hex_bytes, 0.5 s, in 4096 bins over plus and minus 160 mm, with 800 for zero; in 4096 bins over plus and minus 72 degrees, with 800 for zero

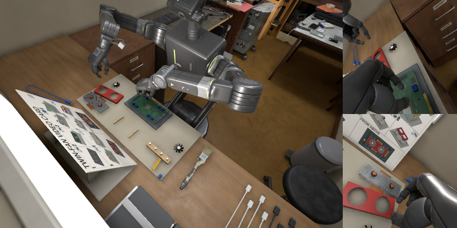R -302 609 671, 0 100 0, -66 -1 -75, 10, tips 15 29 124, 15 64 126, 6 44 74, -10 40 66, -21 39 60. L -67 649 580, 0 100 0, 82 0 -57, 7, tips 15 -31 124, 16 -63 126, 6 -44 73, -10 -40 65, -22 -40 56. Base. Camera 1531, 7 81 58, 100 -9 0

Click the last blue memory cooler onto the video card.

8057FF7FE800800800E5580080080080080080080080080080080080080080080044EBFE7F58027FC80DE828008008007F48067FF8018038108008008007FC7FE822800800800
